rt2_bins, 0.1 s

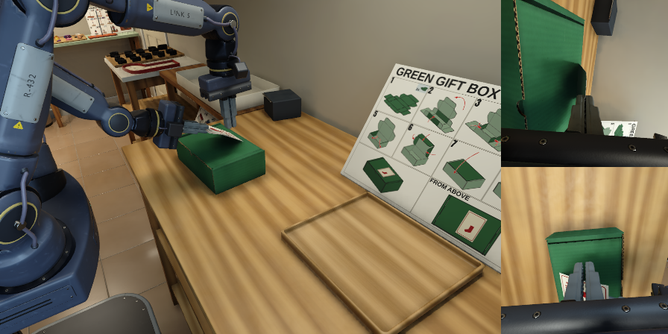R 537 -91 168, 2 1 -100, -100 -7 -2, 3. L 496 -3 131, 92 7 -38, 38 2 93, 0. Base. Camera 233 -760 478, 40 76 -52, 87 -50 -6

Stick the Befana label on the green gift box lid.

0 127 145 121 128 128 128 240 125 128 122 128 128 128 255 128 128 128
